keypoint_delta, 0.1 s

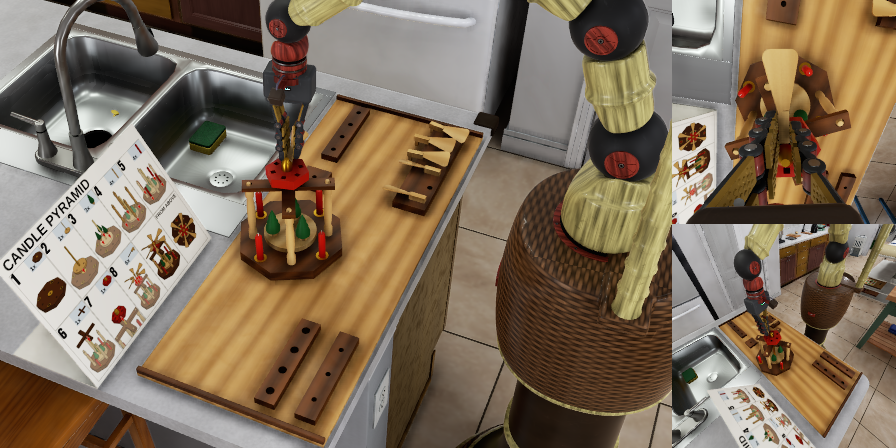R -90 1146 1370, -2 100 -8, 98 0 -21, 11. Base. Camera 1385, 0 70 71, 100 0 0

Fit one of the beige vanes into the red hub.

R502511499510500497489500501
